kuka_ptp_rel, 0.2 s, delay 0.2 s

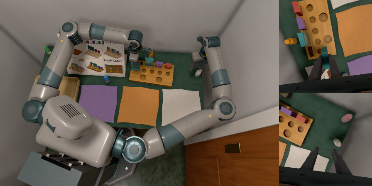R joints 94 50 -88 78 -88 96 -3, 683 -425 160, -1 0 -100, 51 -86 -1, 49. L joints 96 10 -89 92 -84 91 0, 577 -52 158, -1 1 -100, -99 -14 1, 21. Torso joints 631. Base. Camera 57 -270 1161, 32 12 -94, 35 -94 0

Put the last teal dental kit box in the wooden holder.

R: PTP_REL {A1 -1.24, A2 -1.09, A3 -0.23, A4 -4.61, A5 -0.75, A6 -1.37, A7 -0.76}
L: PTP_REL {A1 -0.82, A2 -0.53, A3 -0.42, A4 -4.71, A5 -0.73, A6 -0.48, A7 -3.36}
L: GRIP(18.1)
